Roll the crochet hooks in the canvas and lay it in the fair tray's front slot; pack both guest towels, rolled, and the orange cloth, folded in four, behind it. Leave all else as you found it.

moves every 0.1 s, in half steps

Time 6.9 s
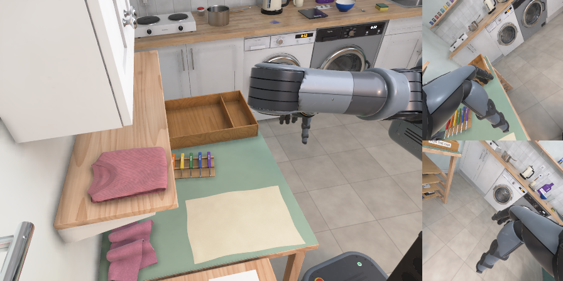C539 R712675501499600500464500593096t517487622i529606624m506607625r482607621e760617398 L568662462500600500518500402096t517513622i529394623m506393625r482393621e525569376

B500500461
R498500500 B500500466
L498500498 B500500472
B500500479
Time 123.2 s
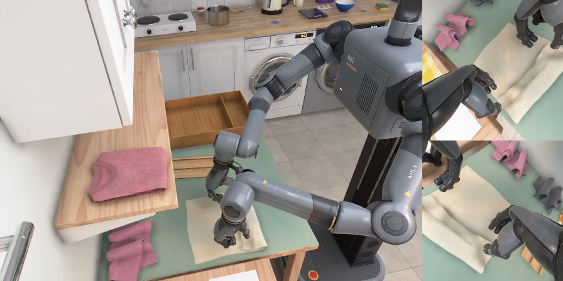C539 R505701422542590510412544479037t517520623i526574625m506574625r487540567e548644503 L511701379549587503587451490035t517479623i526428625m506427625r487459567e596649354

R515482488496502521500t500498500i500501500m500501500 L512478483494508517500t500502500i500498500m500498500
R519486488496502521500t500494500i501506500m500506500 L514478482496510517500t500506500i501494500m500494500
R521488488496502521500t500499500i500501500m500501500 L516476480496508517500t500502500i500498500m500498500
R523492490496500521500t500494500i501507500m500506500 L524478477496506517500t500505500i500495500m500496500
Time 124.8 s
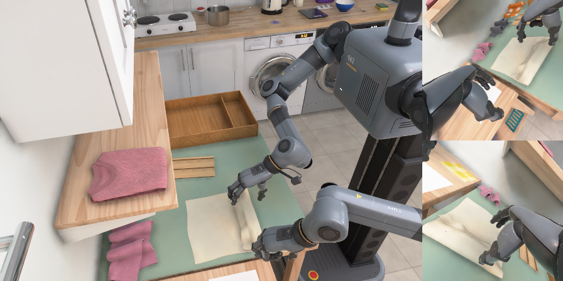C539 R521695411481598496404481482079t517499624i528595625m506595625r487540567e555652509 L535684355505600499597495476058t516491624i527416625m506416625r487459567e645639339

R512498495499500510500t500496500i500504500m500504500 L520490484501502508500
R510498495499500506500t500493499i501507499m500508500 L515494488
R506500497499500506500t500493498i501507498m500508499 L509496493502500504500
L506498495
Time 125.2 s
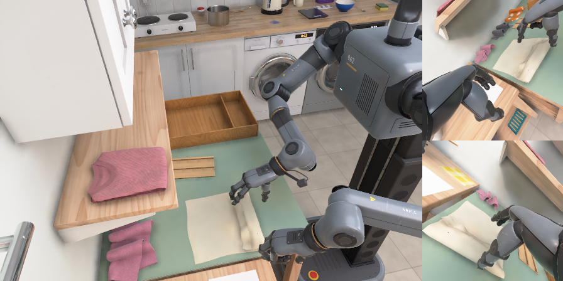C539 R523695410475597495405474482096t516491623i529603624m506604625r487540567e556653508 L538682353500600500597500476059t516491624i527416625m506416625r487459567e651638340

hold
R500500500
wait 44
Rt500503501i500497501m500497500
R500502502500500498500t501500500i500499500m500500501
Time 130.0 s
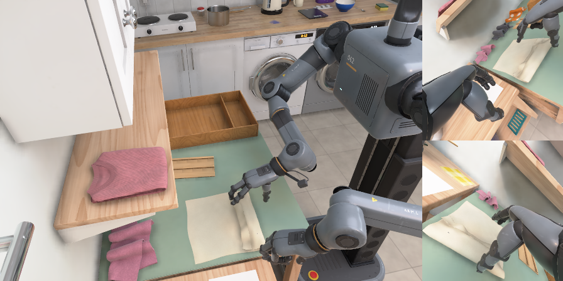C539 R523695410474597495405474482096t516488622i529605624m506606624r487540567e556653508 L539682352500600500597500476059t516491624i527416625m506416625r487459567e651638341

R498504504t501500500
R497506506500500496500m500501500
R497508506501500494500t500501501i500500501m500498500
R495512509501500494500
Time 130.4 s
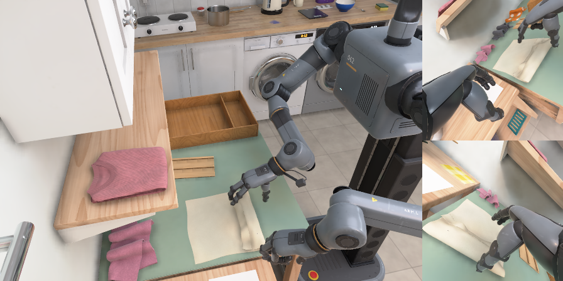C539 R522696411478597496404477482096t517488622i529605624m506606625r487540567e556653509 L539682352500600500597500476059t516491624i527416625m506416625r487459567e651638341

R493514509501500492500t500503501i500497501m500498500
R491518511501502490500
R491518513503500490500i500499500m500498500
R491520513503500490500t500503501i500501500
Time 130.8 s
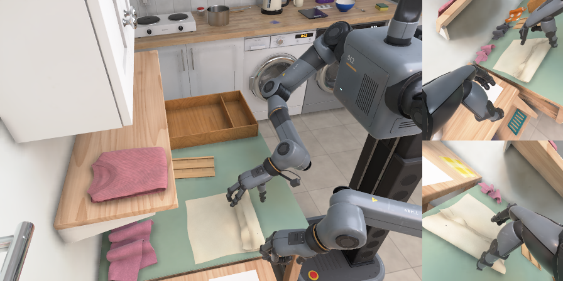C539 R521700414484599497403484482094t517490623i528599626m506604625r487540567e556653511 L539682352500600500597500476059t516491624i527416625m506416625r487459567e651638341

R493520513501500490500t500511502i500497500m500494500r500500498
R493522513501500490500t499502500i500501499m500501500r500500499
R493522511503500490500t500508501i500498500m500496500r500500499e496496504
R495522507501500492500t500496499i500502499m500500499r500500501e496496502
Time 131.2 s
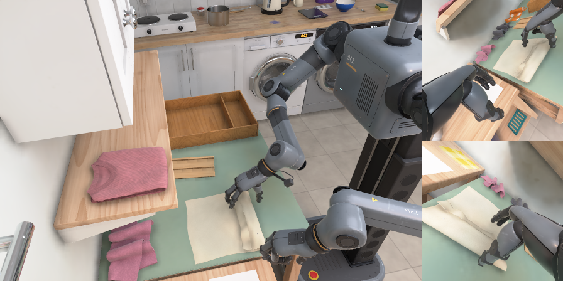C539 R519705416492600499402492482086t517497624i528598625m506601625r487540566e556653512 L539682352500600500597500476059t516491624i527416625m506416625r487459567e651638341

R496524504m500499500
R500524502
R502520500500500500500i500501500
R500516500
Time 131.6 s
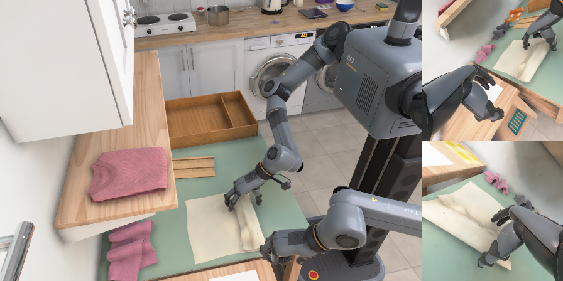C539 R519710417494600499402494482089t517494624i528600625m506600625r487540567e557654512 L539682352500600500597500476059t516491624i527416625m506416625r487459567e651638341

R500514500502500498500
R500512500
R500508500500500500500
hold
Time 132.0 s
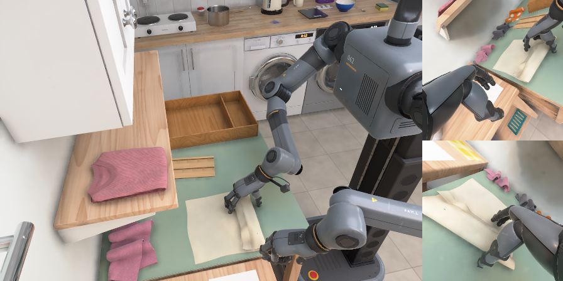C539 R519713417495600499402495482089t517494624i528600625m506600625r487540567e558655512 L539682352500600500597500476059t516491624i527416625m506416625r487459567e651638341

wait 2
Rt500502500
Rt500506501i500497500m500498500r500500499
Rt500501500i500499500m500499500r500500501
Rt500505501i500498501m500497500r500500499
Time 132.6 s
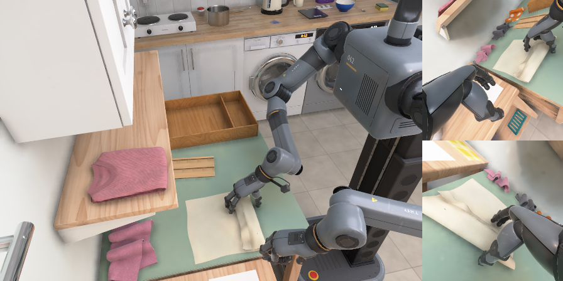C539 R519713417495600499402495482084t517497624i528598625m506599625r487540567e558655512 L539682352500600500597500476059t516491624i527416625m506416625r487459567e651638341

Rt500500499i500499500m500498500r500500501
Rt499500500i500499500m500499500
Rt500504500i500498500m500498500r500500499
Rt499500500i500498500r500500499
Rt500503500i501500500
Rt500498500m500499500r500500501
Rt500501500i500497500m500497500
Ri500497500
hold
Rt500501500i500501500m500499500
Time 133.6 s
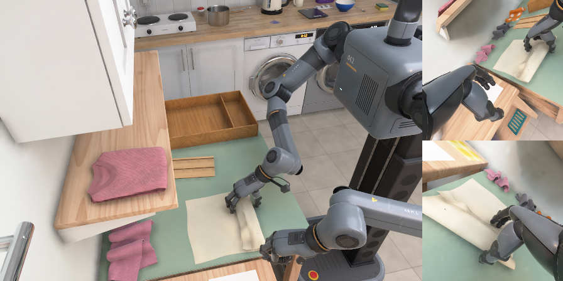C539 R519713417495600499402495482074t517502624i528594625m506592625r487540566e558655512 L539682352500600500597500476059t516491624i527416625m506416625r487459567e651638341

Rt500506500i500499500m500497500r500500498
Rt500498500i500502500m500500499r500499500
Rt500502500i500499500m500498500r500500499
Rt500498499i500499499m500501500r500500501
Rt500501499i500498499m500498500
Ri500497500m500499500
Rt500504500i500499500m500496500
Rt500501500i500498500m500499500
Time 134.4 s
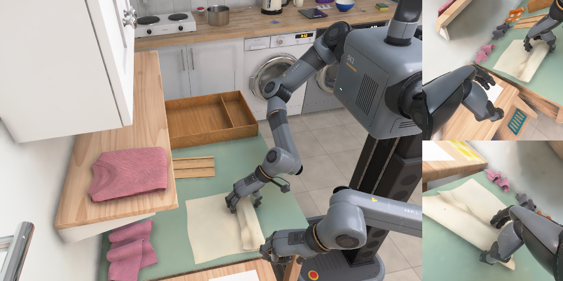C539 R519713417495600499402495482071t517503623i528591625m506590624r487540567e558655512 L539682352500600500597500476059t516491624i527416625m506416625r487459567e651638341

R502500500t500502500i500499500
Rt500506500i500497500m500498500r500500499
Rt500503500r500501500
Rt500502500i500499500m500499500r500501500
Rt500506500i500496500m500496500r500500499
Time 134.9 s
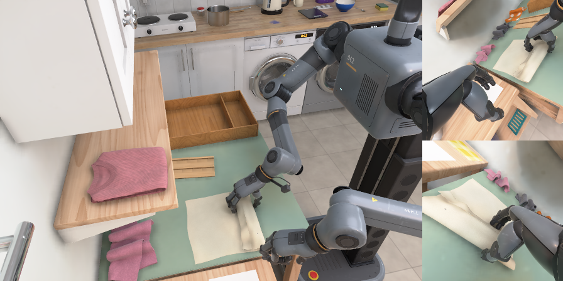C539 R519713417495600499402495482063t517508623i527588625m506587624r487541566e558655512 L539682352500600500597500476059t516491624i527416625m506416625r487459567e651638341

Rt500511500i500494500m500494500r500500497
Rt500512499i500493500m500493499
Ri500495500m500495499r500500497
Rt500505500m500496500r500500497
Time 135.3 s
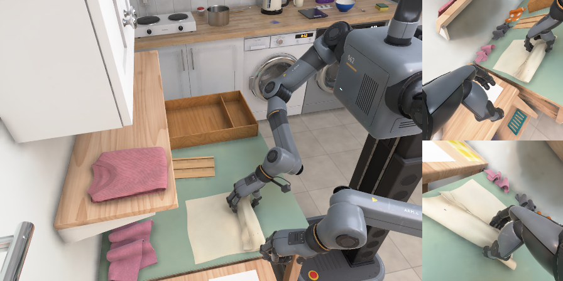C539 R520712417495600499402495482049t517516623i527582625m506582624r487541563e558655512 L539682352500600500597500476059t516491624i527416625m506416625r487459567e651638341

R500504502t501503500
Rt501505500i500497500m500496500r500500497
Ri500497500m500496500
Ri500497500r500501498
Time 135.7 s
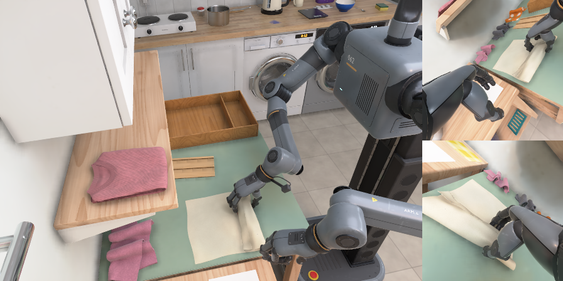C539 R520712417494600499402494481049t517516623i527581625m506581624r487541560e558655512 L539682352500600500597500476059t516491624i527416625m506416625r487459567e651638341

R500504502i500497500m500496500
Ri500497500r500500501
hold
Ri500497500m500496500
hold
R502504502t500506500
hold
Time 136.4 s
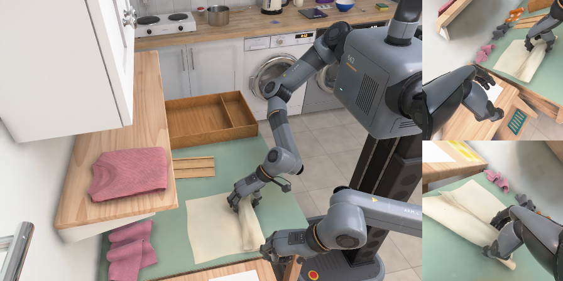C539 R520712417494600499402494482048t517516624i527580625m506581625r487541560e558655512 L539682352500600500597500476059t516491624i527416625m506416625r487459567e651638341

Rt500507499m500495499
Rt500508499i500496500
Rt501509499m500494500r500501499
Rt501509499i500495500
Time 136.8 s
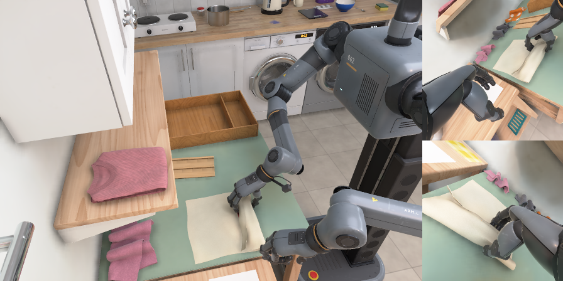C539 R520712417494600499402494481045t517518624i526578625m506580625r487542560e558655512 L539682352500600500597500476059t516491624i527416625m506416625r487459567e651638341

Rt501511498i500495499m500493499r500501498
Rt501512498i500495499m500492498
Rm500492498r500501498
hold
Rm500492499
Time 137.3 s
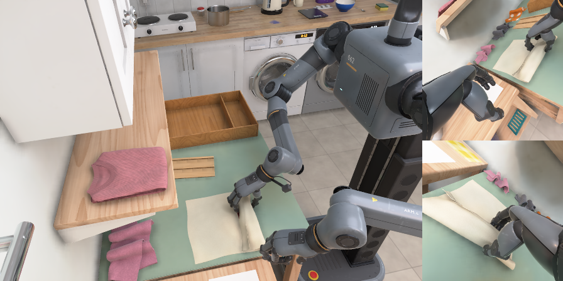C539 R520712417494600499402494482043t517519623i526577624m506580625r486543557e558655512 L539682352500600500597500476059t516491624i527416625m506416625r487459567e651638341

Rr500500499
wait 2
R500500502t500510499r500500501
R500494502t500504500i500499500m500496500r500498504
R498490502t500495500i500504500m500502500r500499505
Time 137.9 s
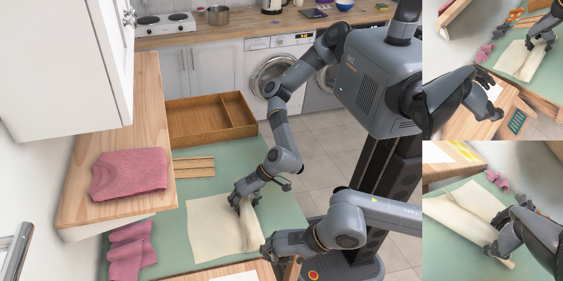C539 R520711417495600499402495481044t517518624i526577625m506580625r487542559e558655512 L539682352500600500597500476059t516491624i527416625m506416625r487459567e651638341

R500486502i500502500m500500499r500498507
R500488502t500489500i501508500m500506499r500499507
R500490500m500506500
R500488500t500495500
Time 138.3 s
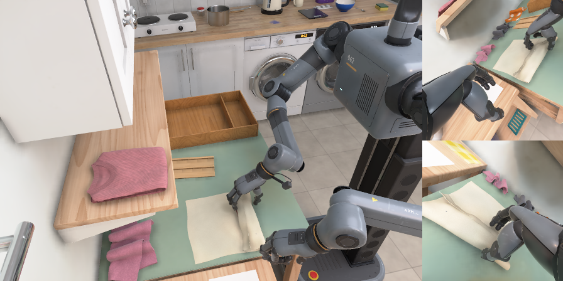C539 R520709417495600499402495482061t517508624i527585625m506585624r487540567e557654512 L539682352500600500597500476059t516491624i527416625m506416625r487459567e651638341

R500488500
hold
R500498500
hold
hold
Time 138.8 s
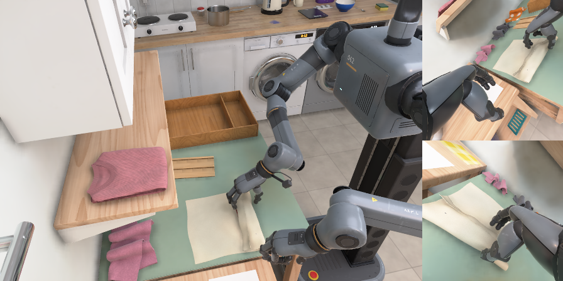C539 R520707417495600499402495482061t517508624i527586625m506586625r487540567e557654512 L539682352500600500597500476059t516491624i527416625m506416625r487459567e651638341

R500496500 L496502504
R498492502498500502500 L493504511500498502500
R498490504498500504500 L492506515500496504500
R498488504499500506500e493492507 L488508521501494506500
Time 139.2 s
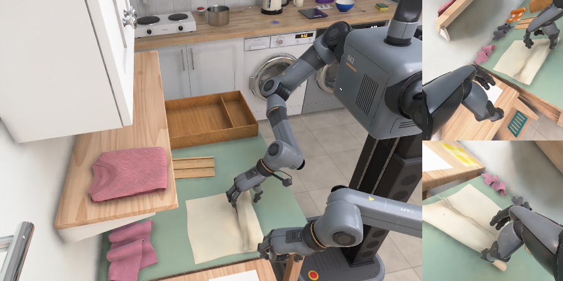C539 R520706417493600498402493482061t517508624i527586625m506586625r487540567e557654513 L537683355498600501597502478059t516491624i527416625m506416625r487459567e651639341

R496482504499500508500 L485510528501492508500
R495480507499500508500 L483514532501492508500
R493484511499498510500 L478516538501490510500
R489488511497496510500 L474516543501488512500
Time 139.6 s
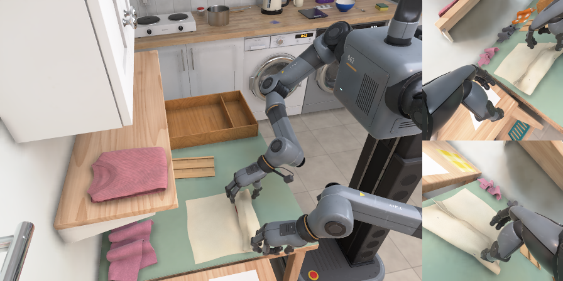C539 R518702419486599497403485481061t517508624i527586625m506586625r487540567e556652515 L532686362491600501598509485059t516491624i527416625m506416625r487459567e649646345

R487494513497494510500 L476518543501488512500
R486500516497494510500 L476520543501488514500
R485502514497492510500 L474524539501488514500
R483502514497492510500 L471528535501490514500
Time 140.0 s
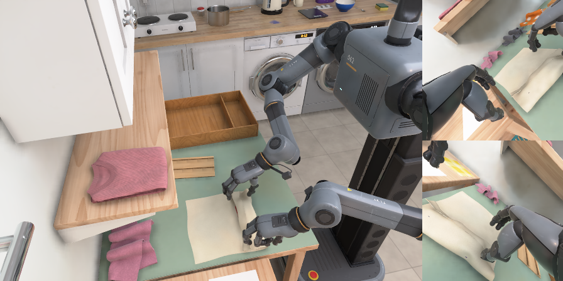C539 R514701422478597494406477476061t517508624i527586625m506586625r487540567e555651520 L526691371481598501598519494059t516491624i527416625m506416625r487459567e648656354

R483502514497492510500 L471532531499490514500
R483502514497494510500 L471534529499490514500
R485502514497494508500 L474532525499492512500
R489502513497494508500 L478528522499492510500
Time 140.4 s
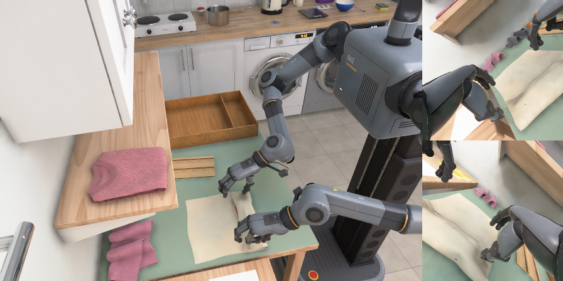C539 R511702425472595491409470472061t517508624i527586625m506586625r487540567e556650525 L520698377472596499596528500059t516491624i527416625m506416625r487459567e646665365

R491502511499496506500 L482522518501494510500
R493502507499496506500 L486518516501494508500
R492500505 L489514511499496506500
R494500505498498502500 L493510507498498504500
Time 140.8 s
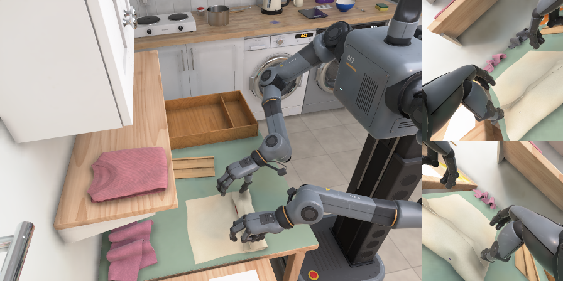C539 R509702426468594489411466470061t517508624i527586625m506586625r487540567e556650528 L517702380467594498594533504059t516491624i527416625m506416625r487459567e644669373

L496506504
hold
L500500500
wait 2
R502502500
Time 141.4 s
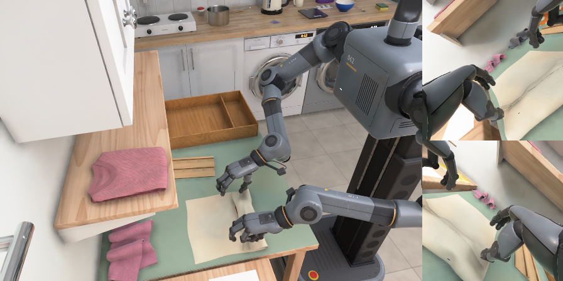C539 R509702426468594488411466470061t517508624i527586625m506586625r487540567e556650528 L516702381466594498594534504059t516491624i527416625m506416625r487459567e644670374

L500502498
R504504502 L502506498
R506506501 L502508498502498502500
R508508503502500502500 L502508500
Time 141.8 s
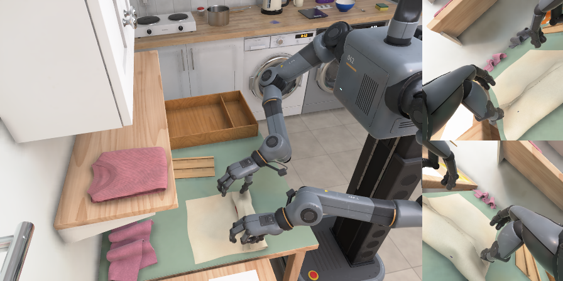C539 R510703427468594489411466470061t517508624i527586625m506586625r487541567e556650528 L516704380466594498594534505059t516491624i527416625m506416625r487459567e645670375

R510508503e498498500 L500510500
R510510503 L500512498
R508510503 L500514498
R506514501 L500514500
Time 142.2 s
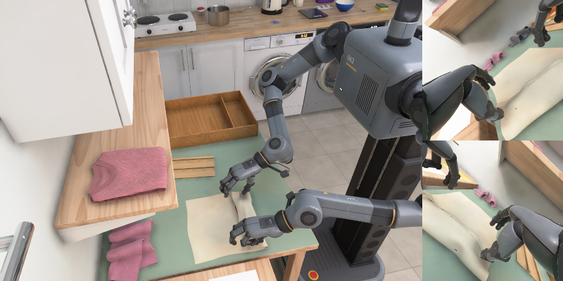C539 R512705427467594489411466470061t517508624i527586625m506586625r487540567e557650528 L516706380466594498594534505059t516491624i527416625m506416625r487459567e645670376

R504516500 L498514500
R500516500 L498514500
R498516500 L498514500
R496514500 L496510498
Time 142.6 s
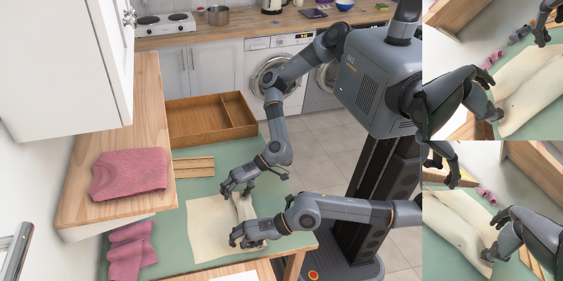C539 R512709427467594489411466470061t517508624i527586625m506586625r487540567e558652528 L516709380466594499594534505059t516491624i527416625m506416625r487459567e644671377

R494512499 L492508499
R490506497 L490506497
R486502497 L488502497
R482500498 L486500497
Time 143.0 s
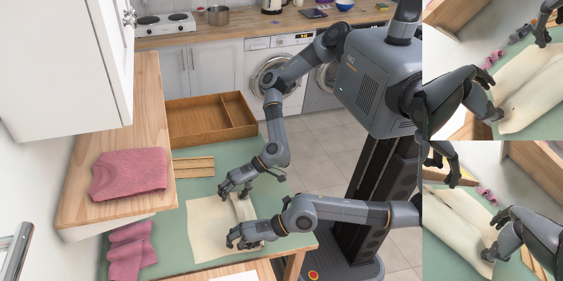C539 R509710427467594489411466470061t517508624i527586625m506586625r487540567e558652527 L513710380466594498594534505059t516491624i527416625m506416625r487459567e642671377

R481500496 L486502497
R481500496 L486502497t500501500
R482500498 L486500497
R484500498 L486500497t501501500
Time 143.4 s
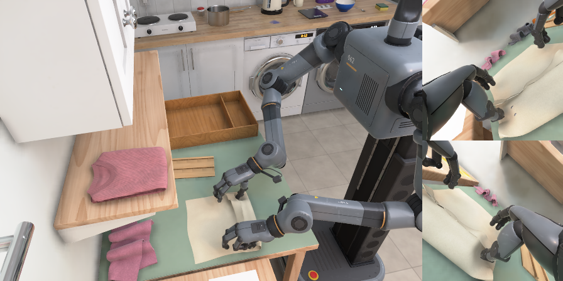C539 R505710426467594489411466470062t517508624i527586625m506586625r487541567e557652525 L510710379466594498594534505059t517492624i527416625m506416625r487459567e639671376

R483500496e491492493 L485502495
R481502496t499499500 L485502495
R482502498 L486502497
R482500498 L486502497t499499500
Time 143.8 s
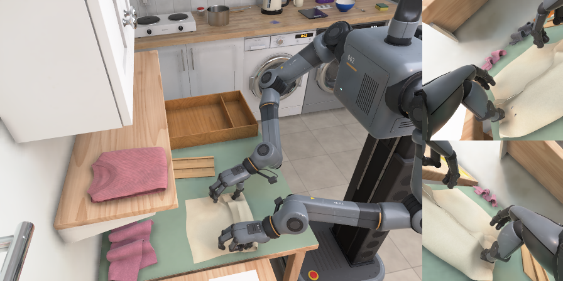C539 R502710425467594489411466470063t517507624i527586625m506586625r487540567e555650524 L507710378466594498594534505060t518492624i527416625m506416625r487459567e636671376

R483500496 L484502498
R483502496t500501500 L484502498
R481502496 L486502497
R484500498 L488502497
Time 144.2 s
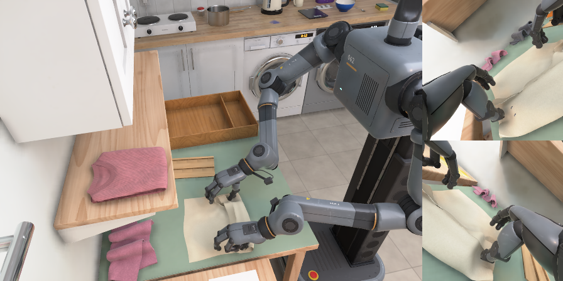C539 R498710424467594489411466470063t517507624i527586625m506586625r487540567e554650522 L504710378466594498594534505060t517492623i527416625m506416625r487459567e633672375

R486500497t500501500 L488502497
R488500497 L490502497t500499500
R490500499 L492502497
R492502499t500501500 L494502499
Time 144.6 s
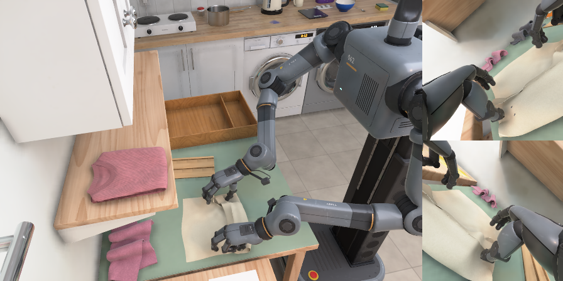C539 R496710424467594489411466470062t517507624i527586625m506586625r487540567e554650522 L502710377466594498594534505059t517491623i527416625m506416625r487459567e631672375

L496500498
hold
R498500500t500501500
L498502500
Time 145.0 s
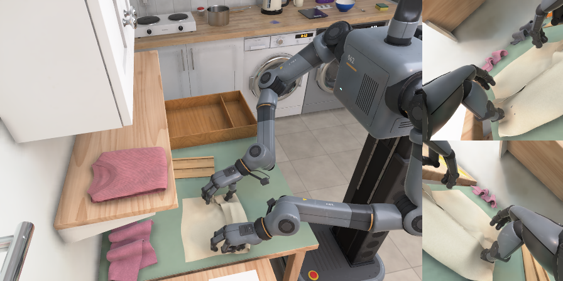C539 R495710424467594489411466470062t517507624i527586625m506586625r487540567e554650521 L502710377466594498594534505059t517491623i527416625m506416625r487459567e630672375

hold
Rt500501500 Lt499499500
hold
hold
